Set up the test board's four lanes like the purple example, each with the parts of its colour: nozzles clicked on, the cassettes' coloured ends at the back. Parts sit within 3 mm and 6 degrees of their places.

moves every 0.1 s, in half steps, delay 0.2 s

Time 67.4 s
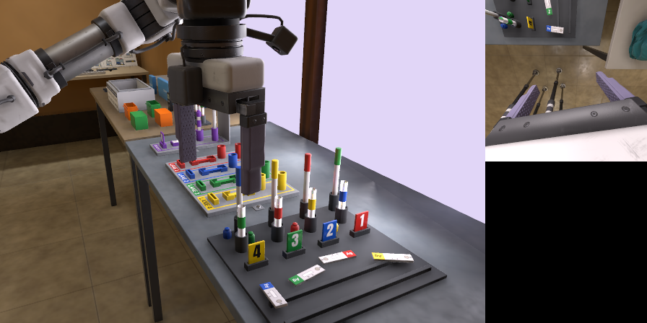C521 R494545351500600500564500423110e462502435

hold
B505501500
B518503500
B533506500
B541507500
B538507500
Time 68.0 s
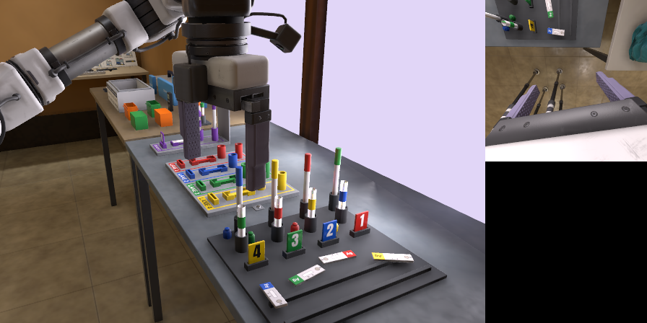C521 R497545354501600500564500423110e463502437

B525505501
hold
hold
hold
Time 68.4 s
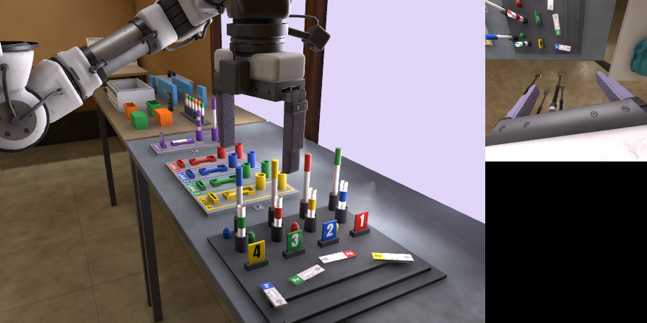C521 R506546366500600500564500423110e473502449

hold
hold
hold
hold
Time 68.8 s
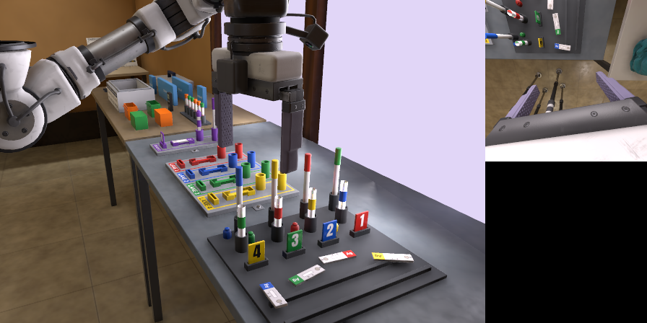C521 R505545365500600500564500423110e473502449

R503494508500500500460
R509488521500500500460
R519492546500500500460
R528502571
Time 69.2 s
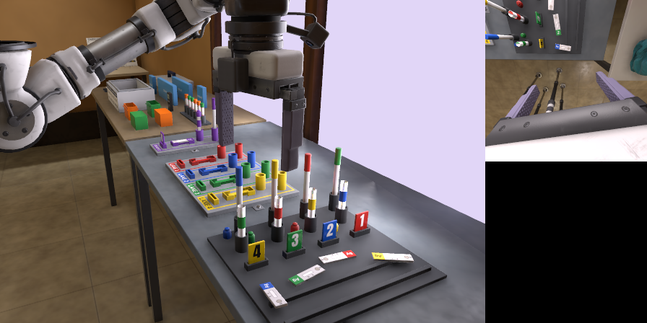C521 R506545366500600500564500423110e473502449

R539516597500498500460
R545526610500498500460
R547532615500500500460
R547532615500500500470
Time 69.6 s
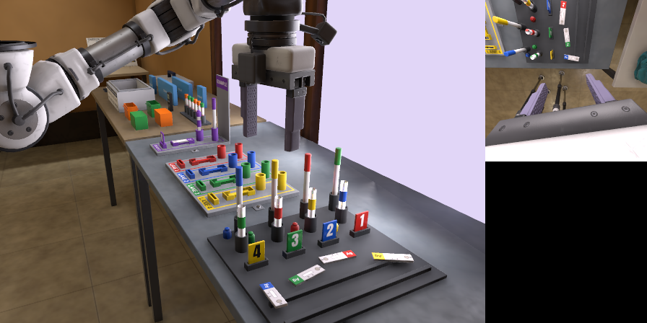C521 R513546382500600500565500424067e468505457

R547534617
R547536617501498498500
R547536615
R546538613
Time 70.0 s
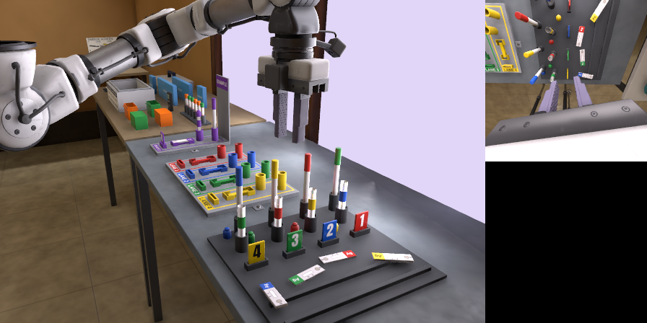C521 R523553407500600499565499424030e460513468

R543538605
R538540594500498500500
R531538574
R522536554
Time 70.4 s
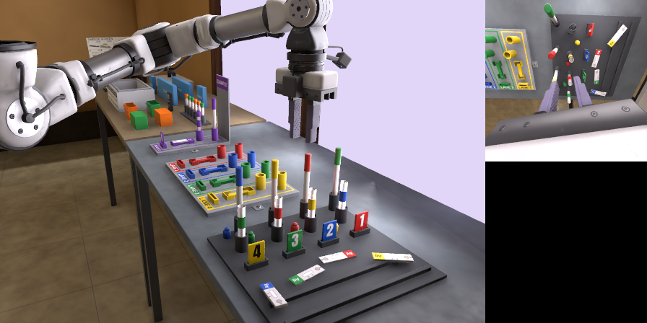C521 R532561430500600499565499424030e455520474

R512528529
R506522511
R501512503
R500504500
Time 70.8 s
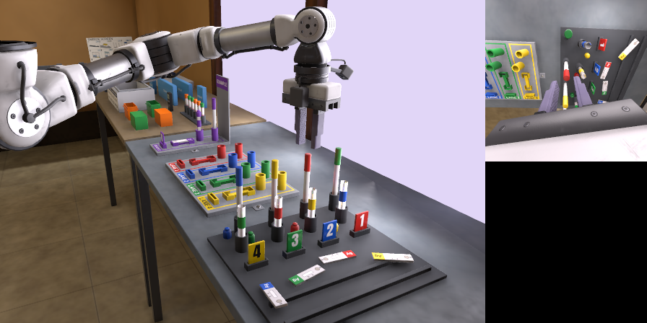C521 R536568439500600499566499425030e453524476

hold
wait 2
R501510498
R501520496
R501534496
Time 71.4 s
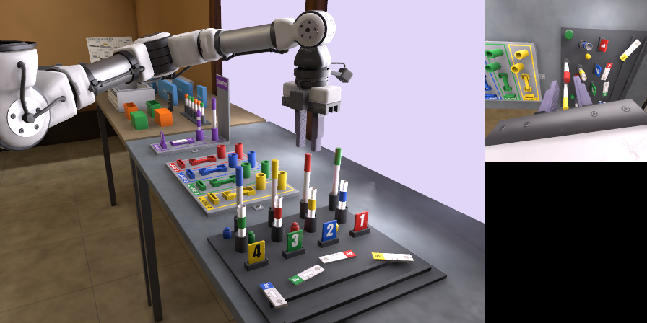C521 R536569440501600499566499425030e453525476

R501540498
R500536500
R500522500
R500510500
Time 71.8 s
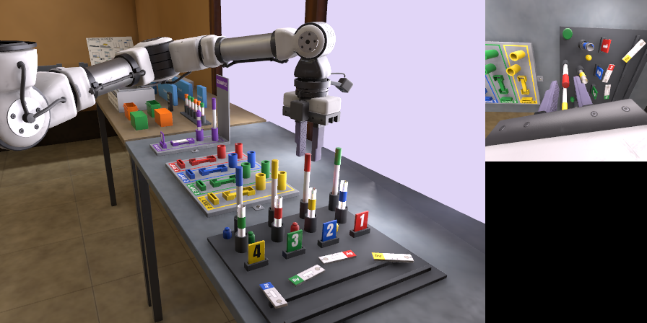C521 R536575439501600499566499425030e453528476

hold
hold
R500500500500500500480
R500502500
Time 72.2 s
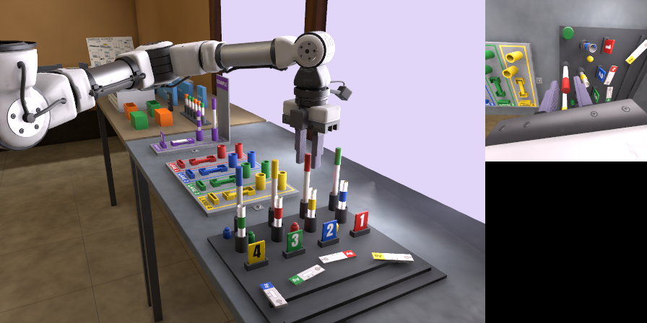C521 R536578439501600499566499425030e453530477

hold
hold
hold
hold
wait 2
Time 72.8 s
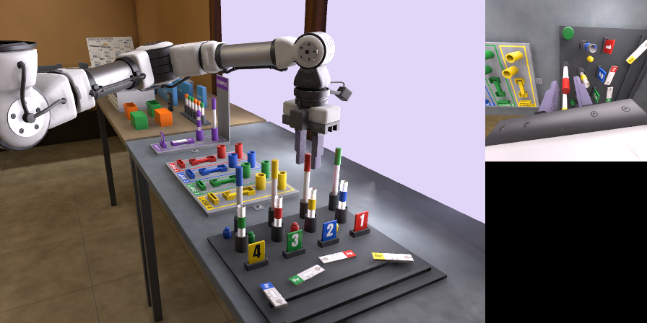C521 R536578439501600499566499425030e453530477

hold
hold
R500500500500500500497
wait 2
R500488500
R500472500
R500448500
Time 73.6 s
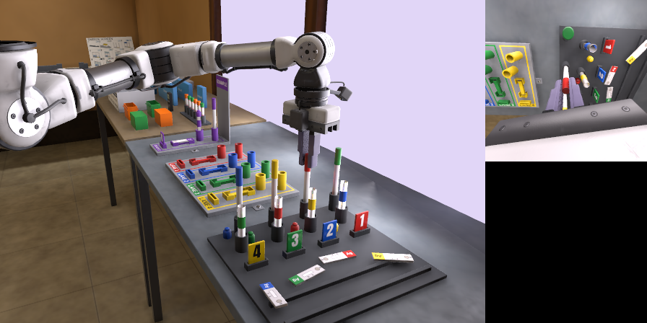C521 R536578439501600499566499425013e453530477

R499428504
R494420515
R485424533e476446501
R472440566e454446512
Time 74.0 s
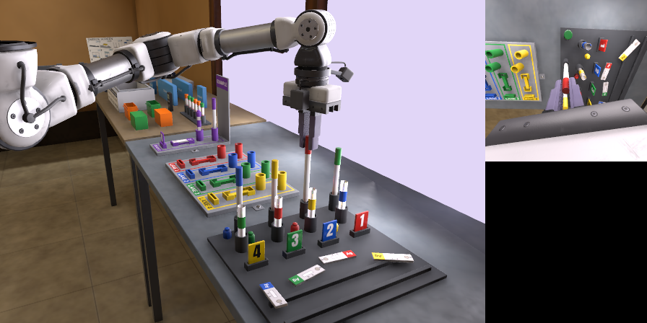C521 R536566440501600499566499425013e453525476

R461456594e440464522
R454476611
R453488615
R450496616
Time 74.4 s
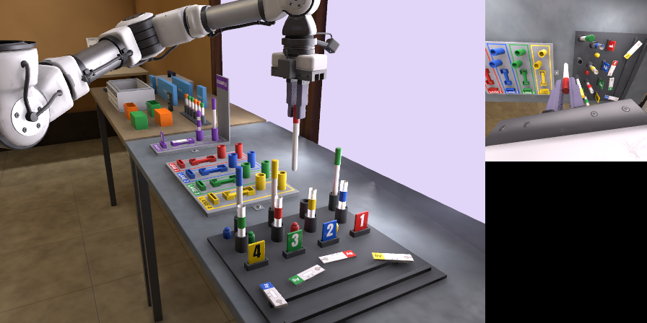C521 R530555455501600499566499425013e445515478

R450500616
R452502618
R452502617
R452502617
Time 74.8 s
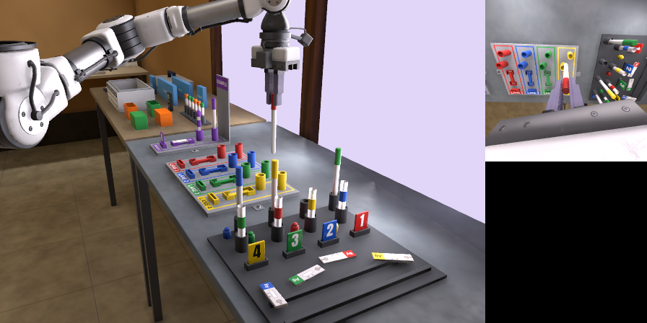C521 R520554479501600499566499425013e432516484

R452502617
R450502616
R451502614
R456504607
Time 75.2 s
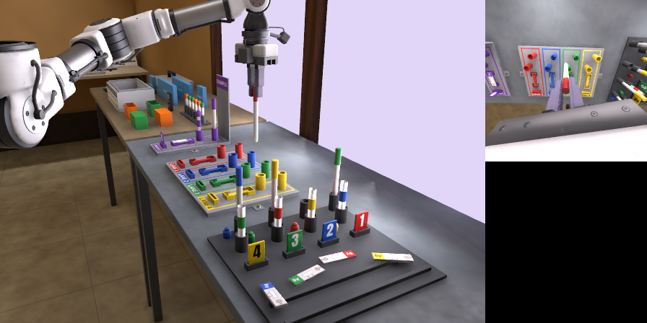C521 R510554504501600499566499425013e424518486

R460508596501500503500
R468518576
R479526554
R489526528
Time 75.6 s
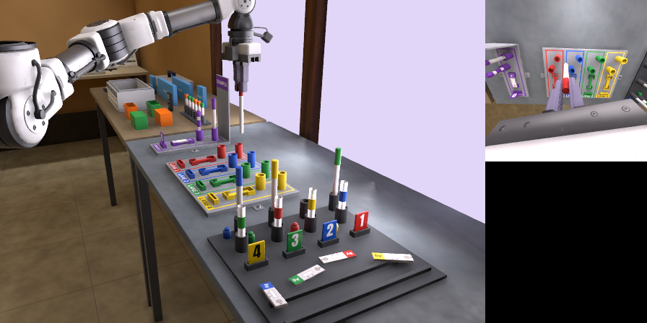C521 R500555525500600499566500425013e421519487

R496520511
R499512502
hold
hold
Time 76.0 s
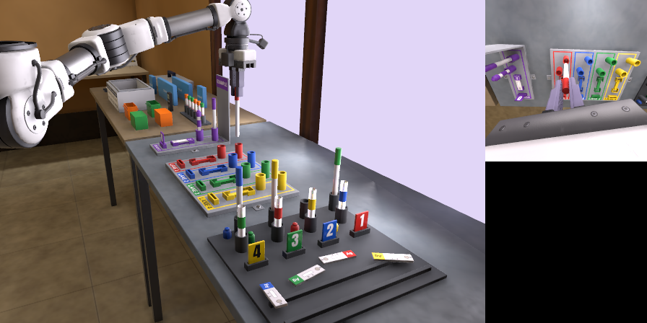C521 R498560531499600500566500425013e421521487

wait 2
R504504500
R506508500
R506516502
R504524501
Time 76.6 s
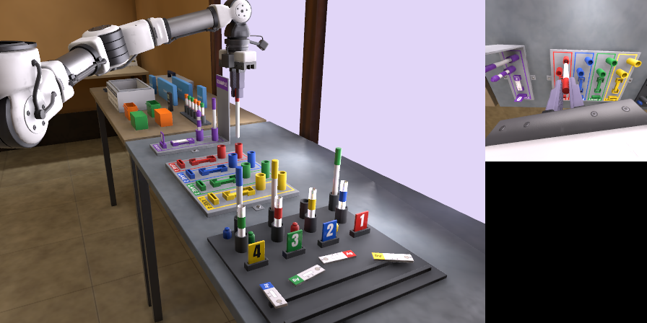C521 R499561531499600500566500425013e421522487

R502534501
R500540500
R500542500
R500542500
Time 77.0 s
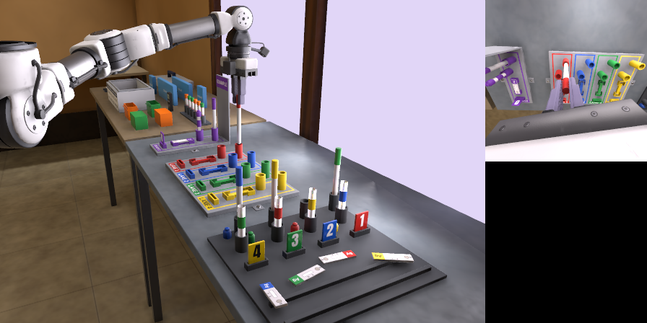C521 R499567531499600500566500425013e422524488

R500536500
R500530500
R500522500
R500514500
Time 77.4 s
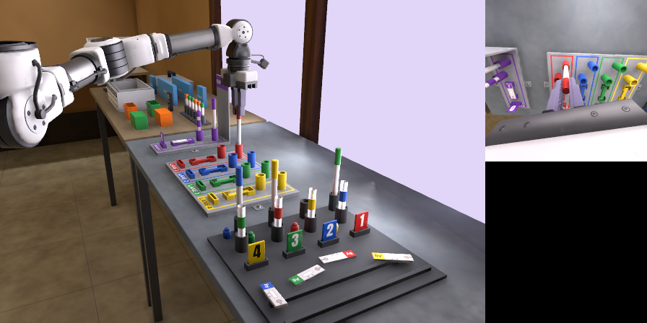C521 R499575531499600500566500425013e420528489

hold
hold
R500500500500500500512
hold
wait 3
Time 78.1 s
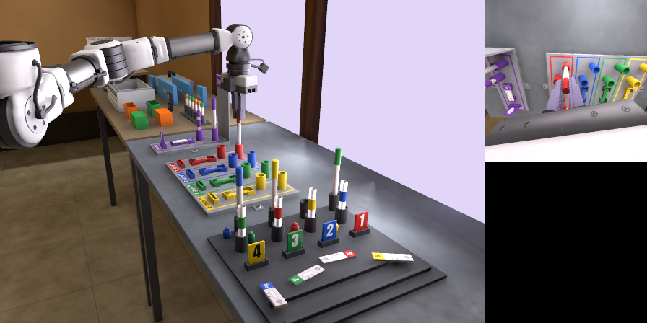C521 R499577531499600500566500425013e420530489

hold
hold
hold
hold
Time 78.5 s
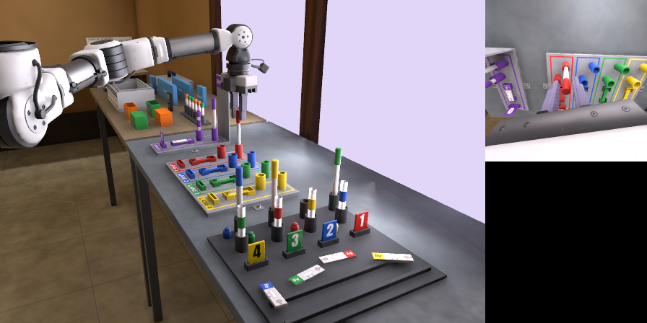C521 R499577531499600500566500425025e420530489

hold
hold
R500488500
R500472500500500500505
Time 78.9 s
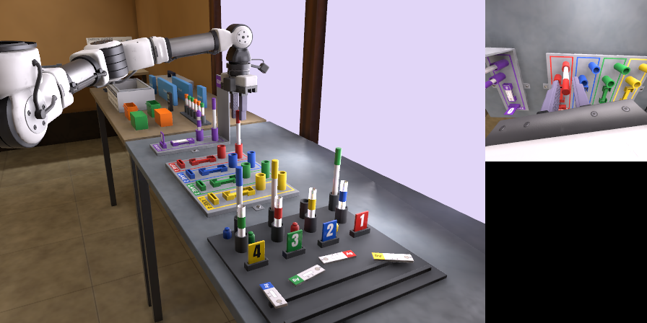C521 R499577531499600500566500425025e420530489

R501452498
R502440490
R501440464
R500450434
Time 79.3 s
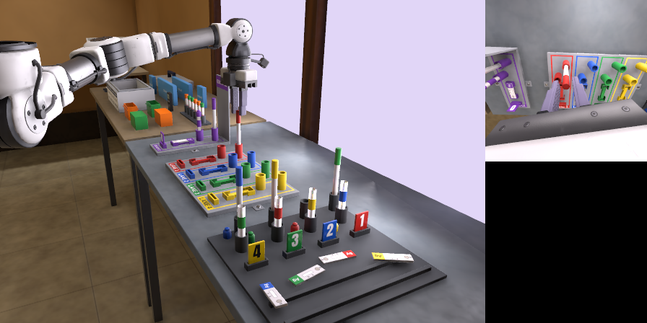C521 R499572531499600500566500425025e420527488

R499466403
R501476382
R501486371
R502492368e470472495
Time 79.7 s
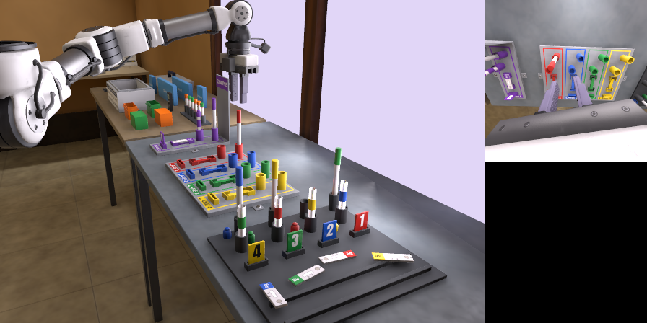C521 R499561518500600500566500425030e416522488

R500498367498500499500e480462492
R500500367
R500504367
R502506368500500500500
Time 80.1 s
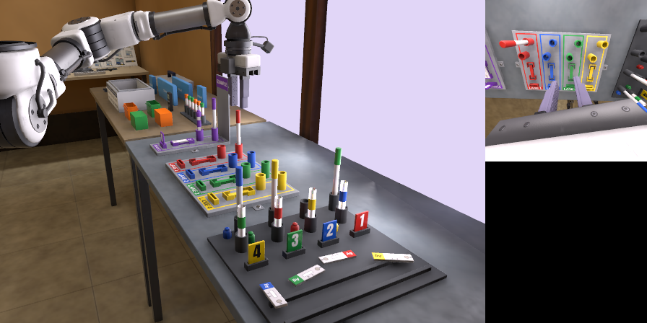C521 R500559491500600500566500424030e410516487

R502506368
R503506366
R503510366e545500496
R502512370498500499500e554502493
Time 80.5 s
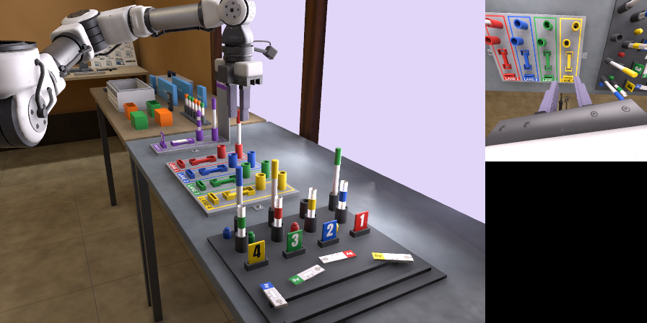C521 R500560464500600501566501425030e412513486

R502514379
R502516389
R502522408
R501524432
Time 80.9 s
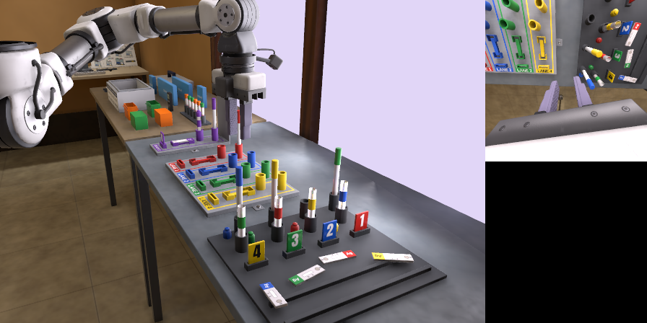C521 R500562437501600501566500425030e423512484

R500522461
R500520483
hold
R500506500
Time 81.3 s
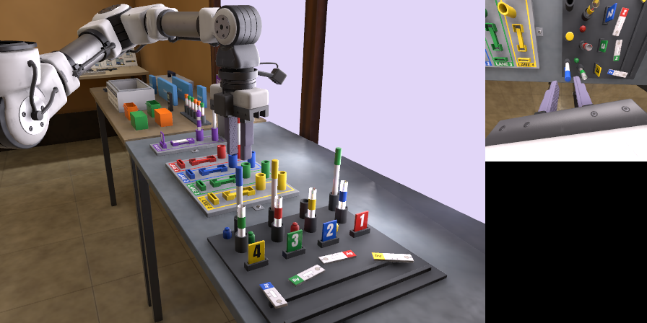C521 R500567422501600501566500425030e432511482

hold
hold
hold
R500510500
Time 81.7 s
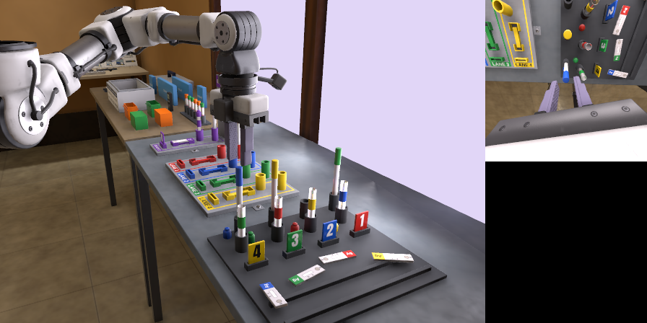C521 R500569422501600500566500425030e432512482

R500522500
R500536500
R500542500
R500534500
R500522500
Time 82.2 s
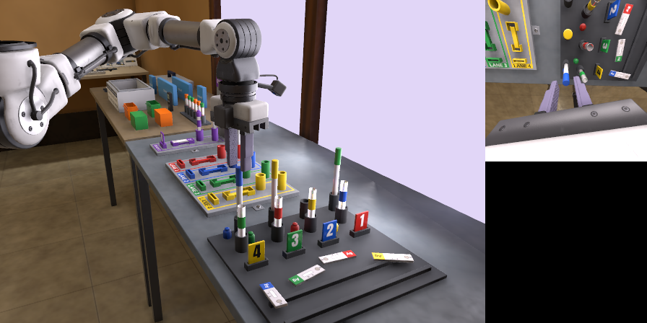C521 R500573422501600500566500425030e433514483

R500510500
R500504500
hold
R500500500500500500480
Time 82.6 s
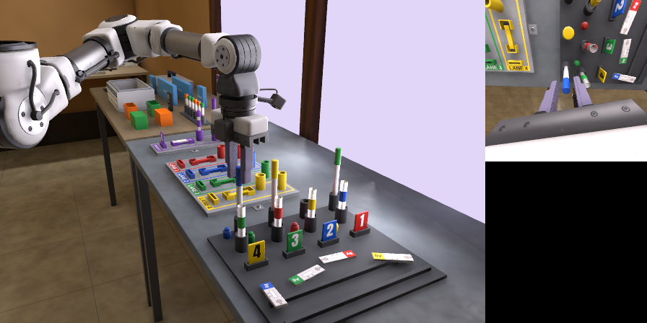C521 R500578422500600500566500425030e433516483

hold
hold
hold
hold
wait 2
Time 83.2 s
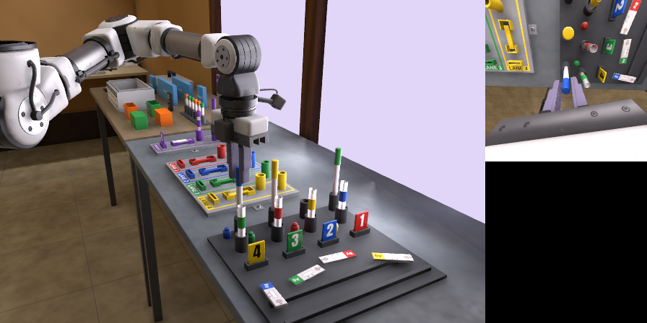C521 R500578422501600500566500425013e433516483

hold
R500488500
R500472500
R500446500
R500426504
R502420522
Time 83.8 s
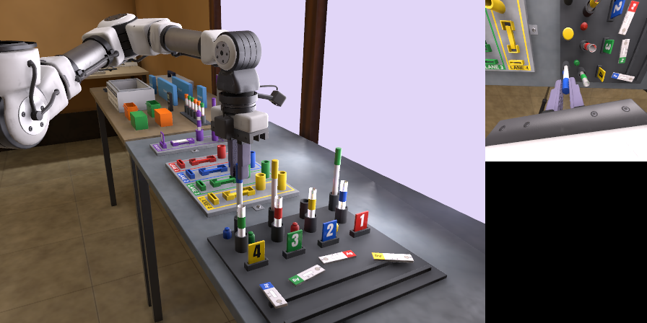C521 R500576422501600500566500425013e433515483

R504426545
R508444578
R510464607
R511482625
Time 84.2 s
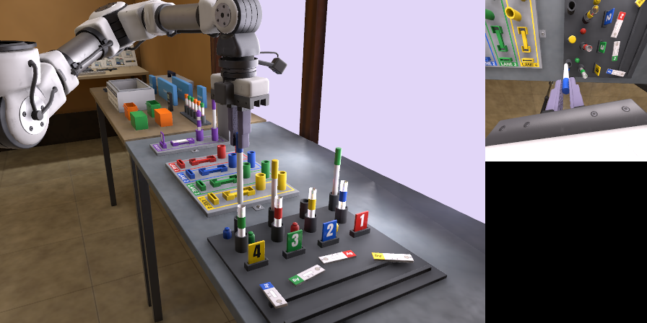C521 R501560426501600500566500425013e429509482

R512494629
R511502631
R511506631
R511508631
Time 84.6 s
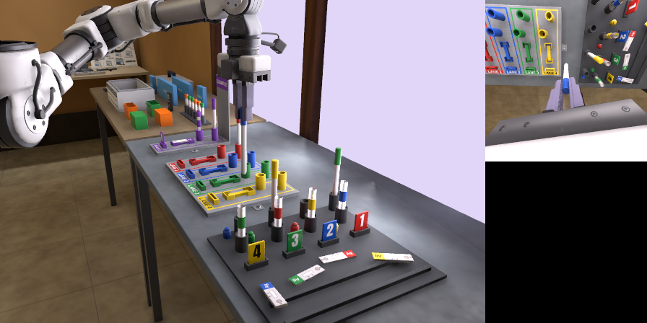C521 R503555450500600500566500424013e420512485

R513508632
R513508632
R512508629
R513508621
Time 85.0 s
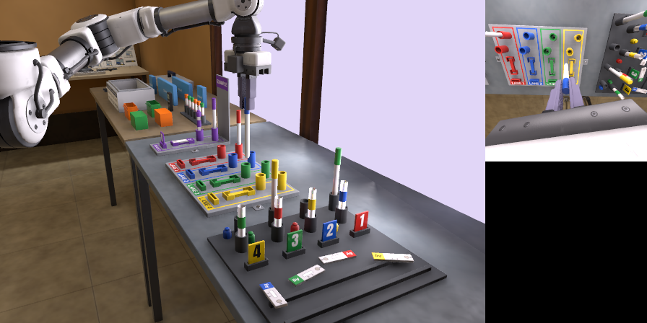C521 R505556478500600500566500425013e416516487

R513512610
R511520588
R508530563
R506528534
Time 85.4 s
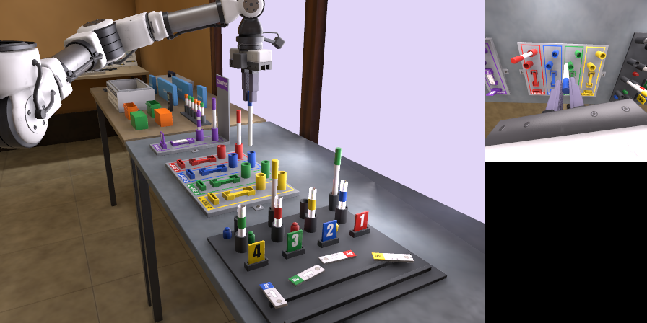C521 R507558503500600500566500425013e420519487

R503522514
R502512501
R500506500
hold
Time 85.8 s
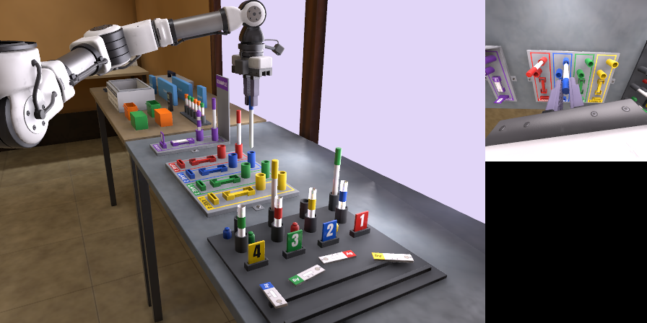C521 R508563512500600500566500425013e422521487

hold
hold
R501504498
R501510498
R500520500
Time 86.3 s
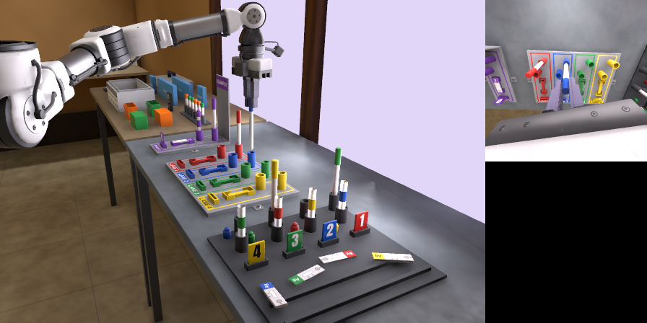C521 R508564512500600501566500425013e422522487

R500528500
R500538500
R500542500
R500540500
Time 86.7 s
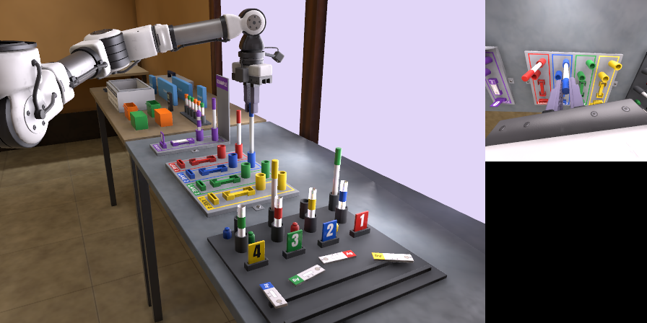C521 R508568512500600501566500425013e422524488

R500532500
R500522500
R500514500
R500508500
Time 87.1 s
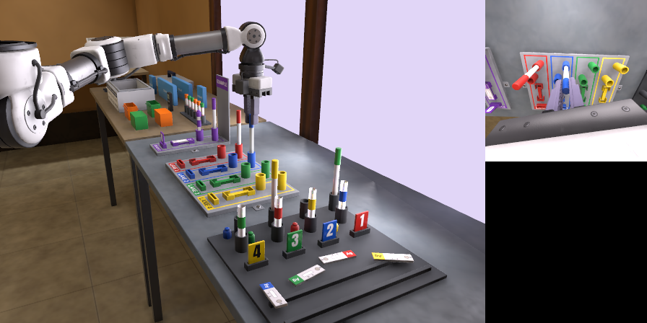C521 R508576512500600501566500425013e421528488

hold
hold
R500500500500500500512
hold
hold
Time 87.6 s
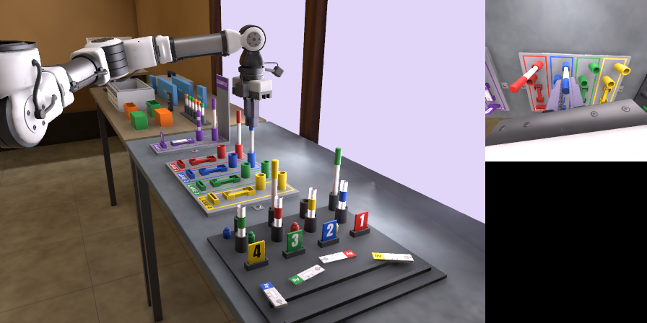C521 R508577512500600501566500425013e421529489

R500498500
hold
hold
hold
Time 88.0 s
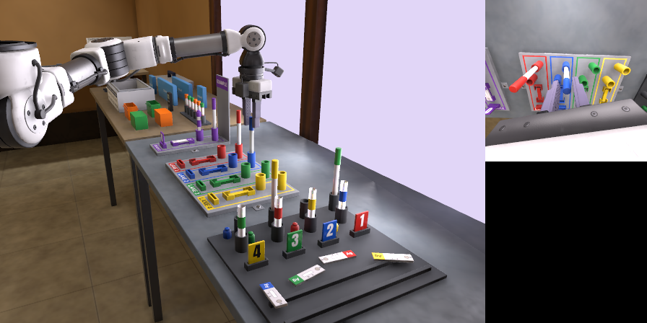C521 R508577512500600501566500425025e421529489

hold
hold
hold
hold
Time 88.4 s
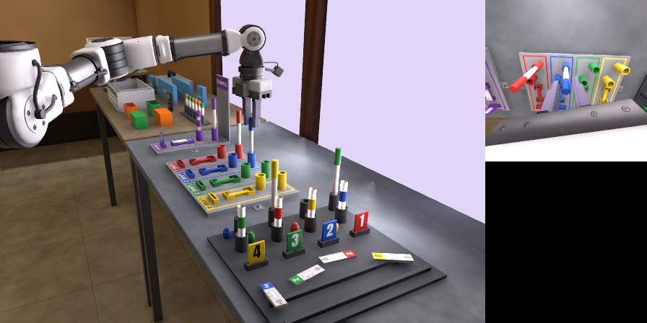C521 R508577512500600501566500425025e421528489

hold
hold
hold
hold
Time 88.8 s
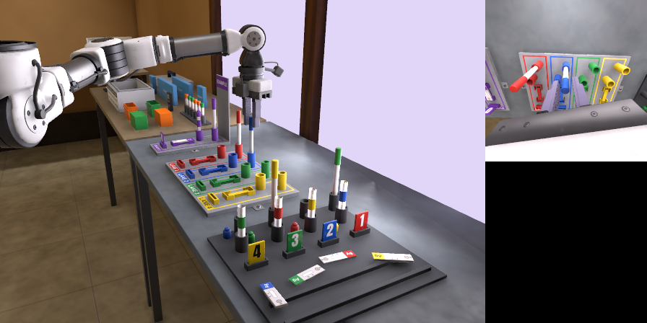C521 R508577512500600501566500425025e421528489

hold
R499488502
R500474500500500500506
R501456498
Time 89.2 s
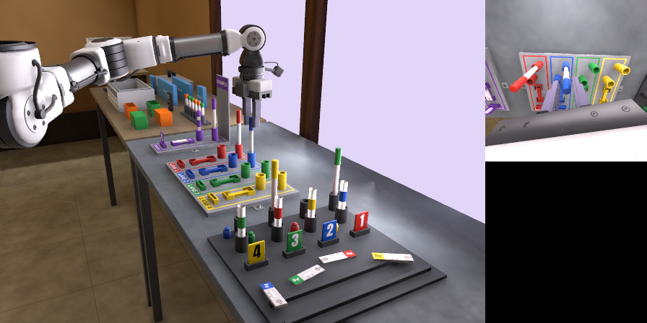C521 R508577512500600501566500425025e421528489

R505446493
R519448473
R537460448
R556472423
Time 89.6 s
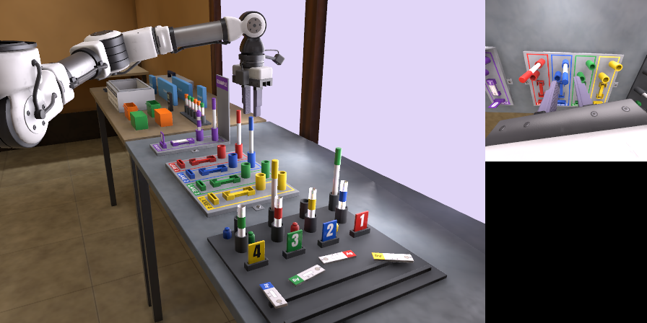C521 R509567511501600501566500425031e421524488

R568482408
R573490400
R574496398
R575498396
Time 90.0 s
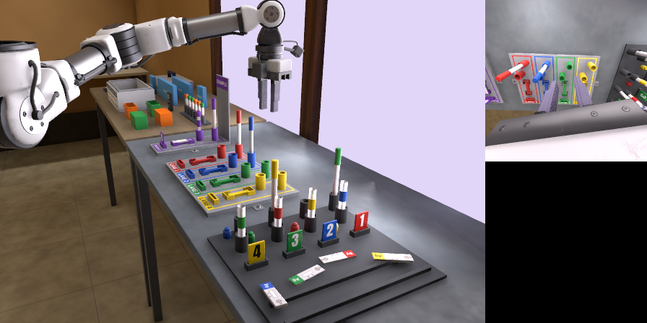C521 R521562494500600501566500425031e430520485

R575502396
R574504398
R573506400
R569510405
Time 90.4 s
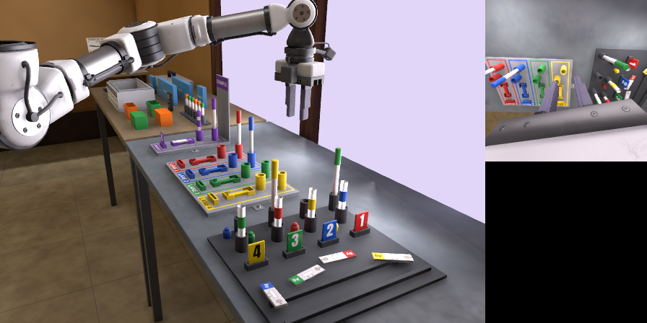C521 R537562473500600501566500425031e445519479

R561514414
R550520432
R537524450
R522522472
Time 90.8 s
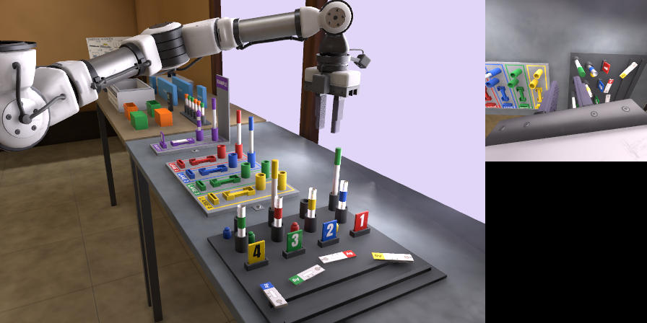C521 R550564454500600501566500425031e460520470

R509518488
R501512498
hold
R499502502
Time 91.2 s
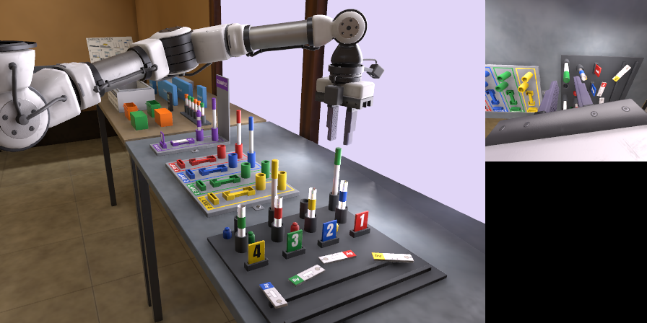C521 R554569448501600501566500425031e466522466

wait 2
R500510500
R498520499
R498534499
R500540500
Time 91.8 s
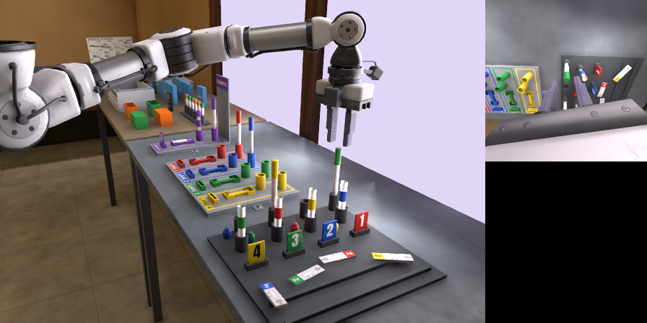C521 R554570448501600501566500425031e465523467

R501534498
R501522498
R500510500
hold
